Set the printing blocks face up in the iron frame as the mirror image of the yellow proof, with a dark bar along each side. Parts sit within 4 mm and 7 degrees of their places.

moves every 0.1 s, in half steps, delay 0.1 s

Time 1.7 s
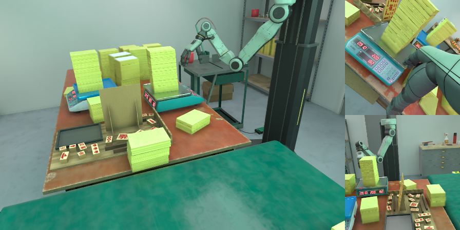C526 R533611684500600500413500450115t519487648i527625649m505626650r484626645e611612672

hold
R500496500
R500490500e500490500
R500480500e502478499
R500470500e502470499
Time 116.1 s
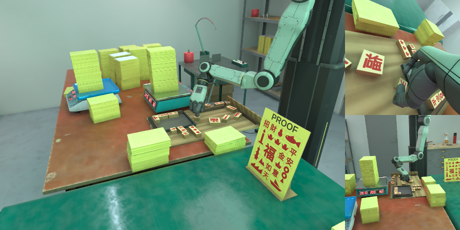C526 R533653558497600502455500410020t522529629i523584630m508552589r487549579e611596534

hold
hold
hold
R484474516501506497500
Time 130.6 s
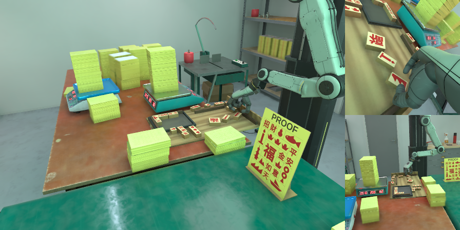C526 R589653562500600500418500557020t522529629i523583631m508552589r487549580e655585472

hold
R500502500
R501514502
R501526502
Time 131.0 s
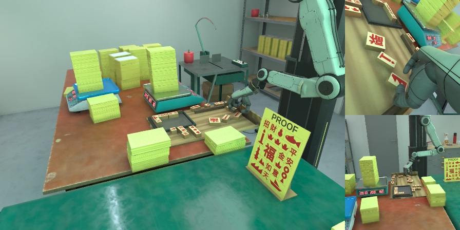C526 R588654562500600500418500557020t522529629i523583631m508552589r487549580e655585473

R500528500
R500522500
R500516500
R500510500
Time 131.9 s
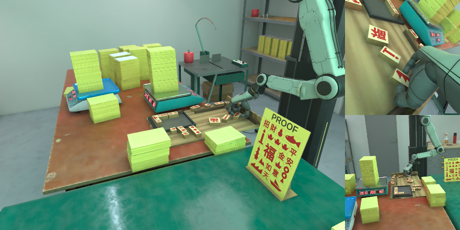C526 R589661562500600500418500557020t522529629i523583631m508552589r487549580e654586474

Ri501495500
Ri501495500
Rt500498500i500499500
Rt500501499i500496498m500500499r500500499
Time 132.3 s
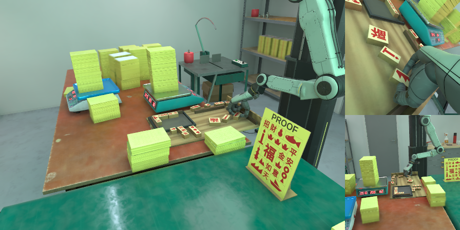C526 R589661562500600500418500557014t522533629i523578631m508552589r487549580e654586474

Rt501506497i501493496m500500496r500500496
Rt501510497i501491496
Rt501508497i501492497m500500496r500500496
Rt501510497i502490496m500500496r500500497
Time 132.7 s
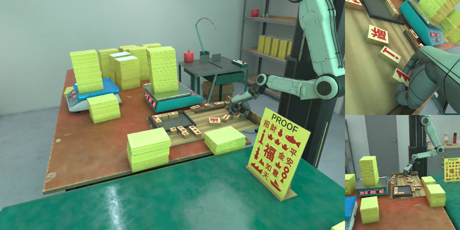C526 R589661562500600500418500557012t522533628i523577630m508552585r487549576e654586474

Rm500500496r500500497
Ri502489496m500500496r500501497
Rm500500496r500501497
R500498500
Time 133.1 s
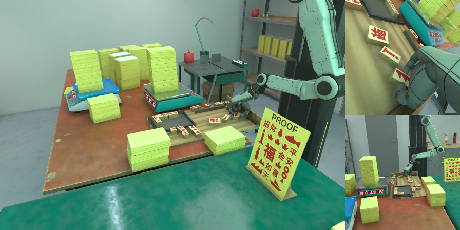C526 R589661562500600500418500557012t523534628i524577631m508552580r487549572e654586474

R500492500m500501497r500501497
R500484500
R500472500
R496462500498498501500m500501499r500501499
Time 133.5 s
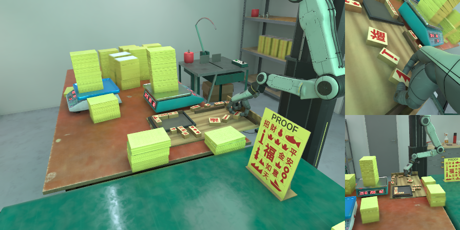C526 R589658562500600500418500557012t523534628i524577631m508553577r487551569e654586473

R474456494499492503500
R450456489502488503500
R434472484502484503500
R424492483502480503500
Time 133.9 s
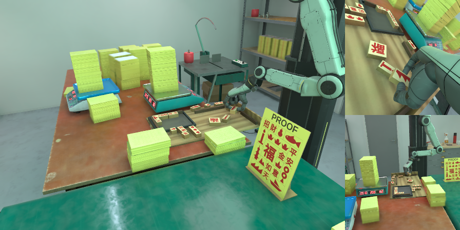C526 R581649561498600501414498551013t523534628i524577631m508554576r487551568e658586477

R419502481502480503500
R406502479501476506500
R392502476500472509500
R384502473500472509500
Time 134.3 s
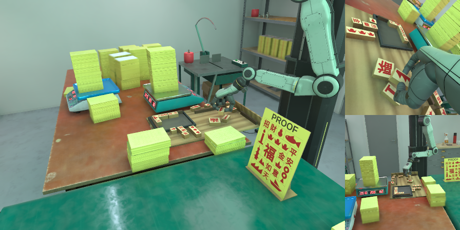C526 R561649556495600502407495535013t523534628i524577631m508554576r487551568e662591493

R381502473500470509500
R382502474500470509500
R381502475500470509500
R380502473501470511500
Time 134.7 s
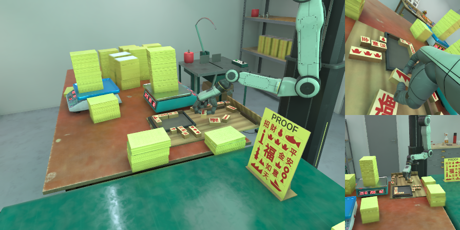C526 R535650550490599501401489513013t523534628i524577631m508554576r487551568e650597509

R381502475499470510500
R381502475499470510500
R381502475499470510500
R383502476496470509500
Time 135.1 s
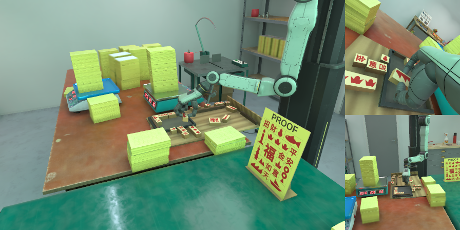C526 R508650544483599499402483490013t523534628i524577631m508554576r487551568e629599520

R385502479496472509500
R405500482498476508500
R430500489499482507500
R455500493498488505500
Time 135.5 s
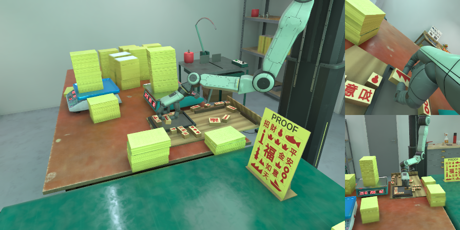C526 R485651539480598493407478471013t523534628i524577631m508554576r487551568e606595527

R473500497497494504500
R488500500499498503500
hold
hold
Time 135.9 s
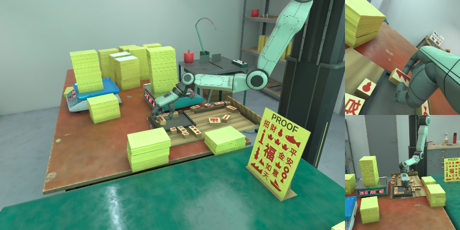C526 R479650538478597492408476467013t523534628i524577631m508554576r487551568e599593530

hold
hold
R498514501501498497500
R497528502502498495500
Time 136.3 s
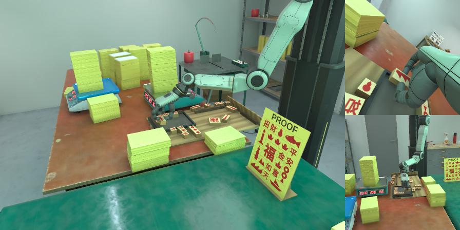C526 R479651538478597492409476467013t523534628i524577631m508554576r487551568e599593530

R497530502
R499524503
R503518501
R502512499500500500500
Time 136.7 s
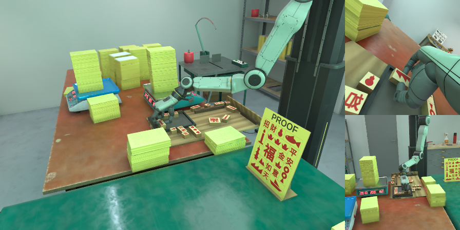C526 R479657538480598492408479466013t523534628i524577631m508554576r487551568e597592531

R497506502
R493502504
R493500504
R495500503
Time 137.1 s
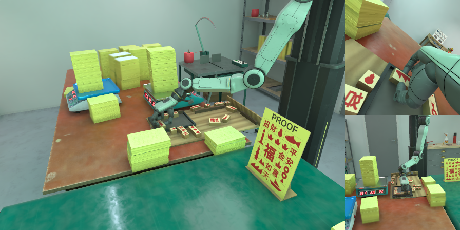C526 R478659539480598492408479467013t523534628i524577631m508554576r487551568e595592531

hold
R498502501t500507497i501492496
Rt500502499i500497499
R500502500t500499500i500500501
Ri500501500
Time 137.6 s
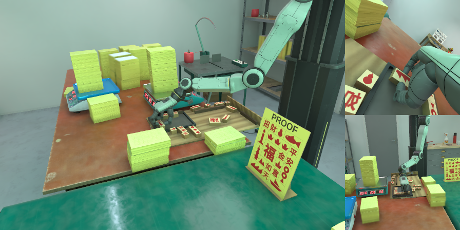C526 R478659539480598492408479467013t523534629i523577631m508554576r487551568e595591531

Rt500499500i500501500
Rt500499500i500502500
Rt500497500i500504500
Rt500497500
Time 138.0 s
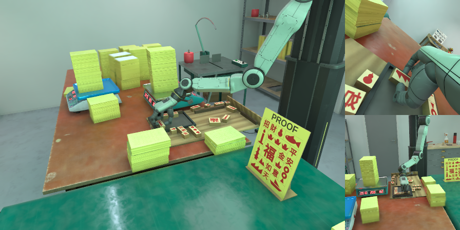C526 R478659539480598492408479467015t523532629i523578630m508554576r487551568e595591531

hold
Rt500501500i499502501
hold
R500496500
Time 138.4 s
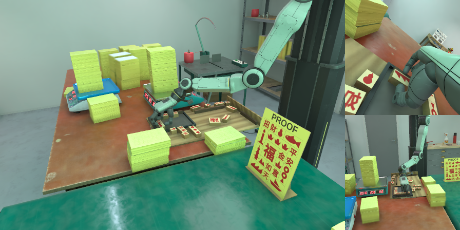C526 R478659539480598492408479467019t523530629i523582630m508554576r487551568e595591531

R500492500
R500480500m500499504r500499503
R500470500i500499500m500500507r500498507
R500478500t499500500m500500507r500497508
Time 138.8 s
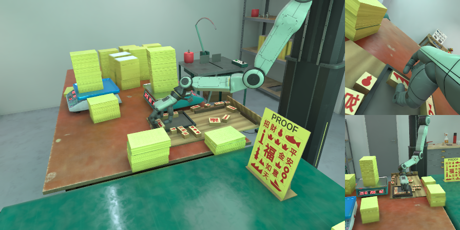C526 R478656539480598492408479467018t523531629i523583631m508553578r487551570e595592531

Rm500500507r500499506
R500500500m500499506r500499505
Rm500499505
R505496497499498498500t500499500
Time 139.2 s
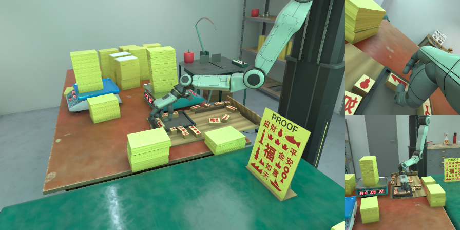C526 R478654539480598492408479466018t522531629i523582631m508553588r487548578e596592531

R532484484497488490500
R564470471497476483500
R584460462498468476500
R590456456497466474500
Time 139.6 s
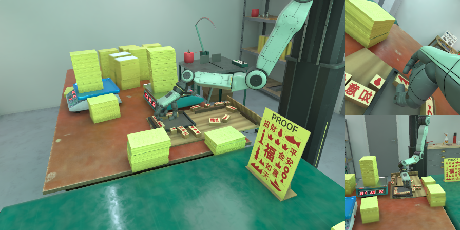C526 R488649534490599489411486456018t522530629i523582631m508552589r487548579e598593530

R577464461496470477500
R558474472499476482500
R538482481499484487500
R523490487500490491500
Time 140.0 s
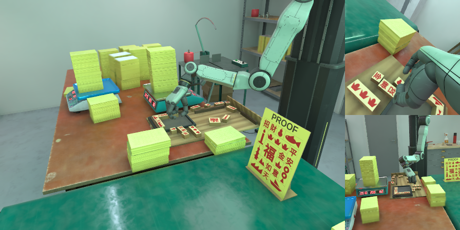C526 R504642527506599488421498439018t522530629i523582631m508552589r487548579e602594529

R510494494499496494500
R503498498
hold
hold
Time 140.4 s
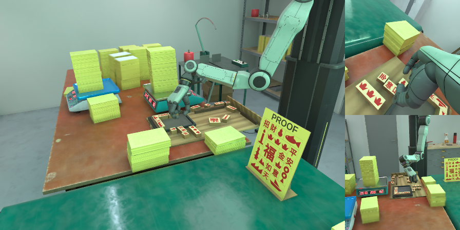C526 R506641526510599488422500437018t522530629i523582631m508552589r487548579e602594529

hold
R500510500e500510500
R500526500e500528500
R500540500e500540500
R500546500e502542499
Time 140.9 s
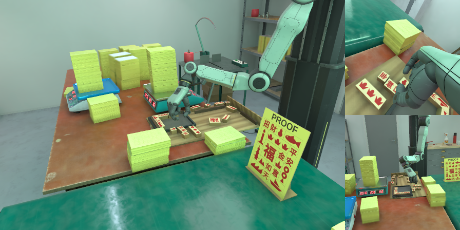C526 R506644526510599488422500437018t522530629i523582631m508552589r487548579e601597529

R500544500e502540499
R500532500e500538500
R500514500e500524500
hold
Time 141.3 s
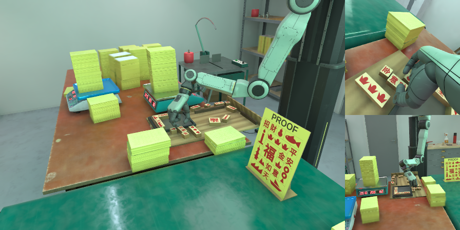C526 R506653526510599488422500437018t522530629i523582631m508552589r487548579e601606529

R500500500
hold
hold
R502516499
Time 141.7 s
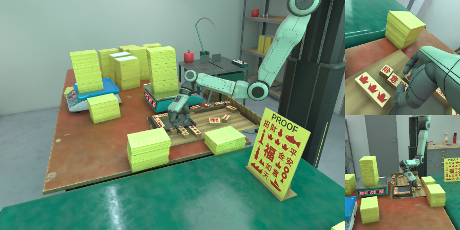C526 R506653526510599488422500437018t522530629i523582631m508552589r487548579e601607529

R503530498
R503530498
R500524500501500502500
R500518500
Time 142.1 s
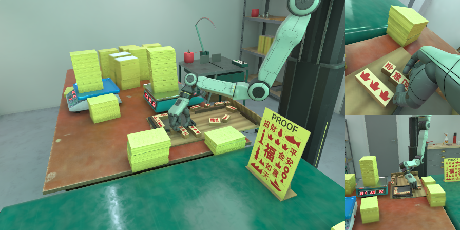C526 R506659526510599488422500437018t522530629i523582631m508552589r487548579e602607529

R500510500
R500504500
R500502500
hold
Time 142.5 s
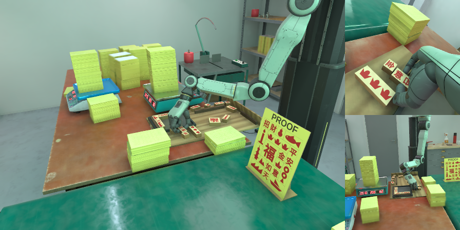C526 R506661526510599488423500437018t522530629i523582631m508552589r487548579e602607528

Rt500504500i501496500
Rt500505500i501494500
Ri501494500
Rt500500499i500498498
Rt501504498i501495497m500500497r500501498
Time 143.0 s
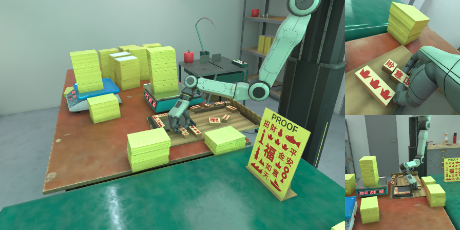C526 R506661526510599488422500437014t522532629i523579632m508552589r487548579e602607528

Rt501509496i501491495m500500496r500500496
Rt501510496
Rt501510496i502490496m500500496r500500497
Rt501510497m500500496r500500497
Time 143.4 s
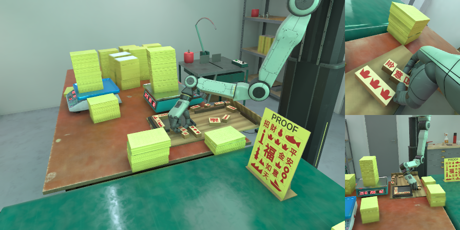C526 R506661526510599488422500437013t522533628i523577630m508553586r487548576e602607528

Rm500500496r500500497
Rm500500496r500501497
R500496500m500500496r500501497
R500488500
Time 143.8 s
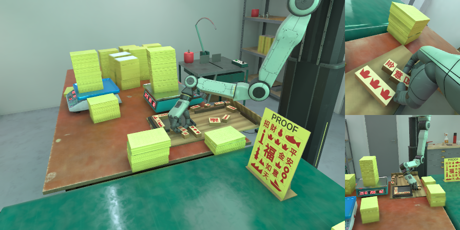C526 R506661526510599488422500437012t522534629i524577630m508553581r487549572e602607528

R500476500m500501497r500501497
R500466500
R497458504500510500500
R495452507501526497500r500502499
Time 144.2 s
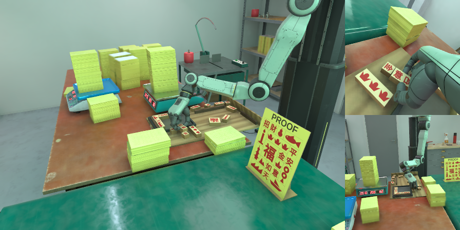C526 R506656526510599488422500437013t522534629i524577630m508554577r487550569e602607528

R491462512501542497500
R486484517503558496500
R486500519502568495500
R483502519500570496500
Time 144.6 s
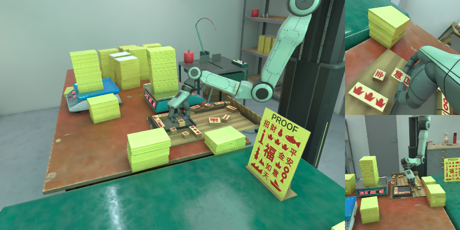C526 R504649528508599486407502464013t522534629i524577630m508554576r487552568e607608527

R484502520500568496500
R484502520500566496500
R485504518500566496500
R485504518500566496500
